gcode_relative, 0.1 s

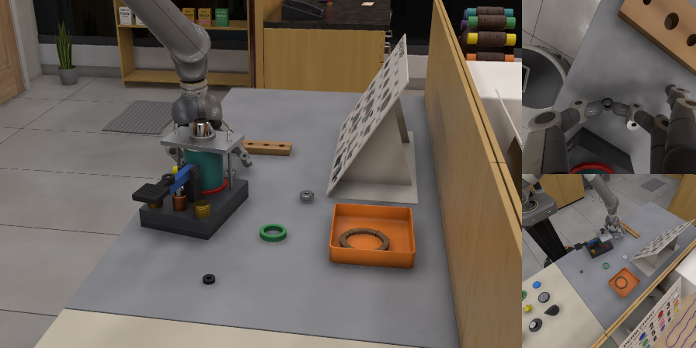R 493 432 21, 4 2 -100, 91 42 5, 13, tips 0 -21 158, 30 101 173, 0 15 160, -30 100 174. Base. Camera 812 -893 625, -12 90 -42, 99 13 -2

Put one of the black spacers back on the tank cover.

G91 G1 X0.0 Y0.0 Z1.3 A0.0 B0.0 C0.0 S0.0
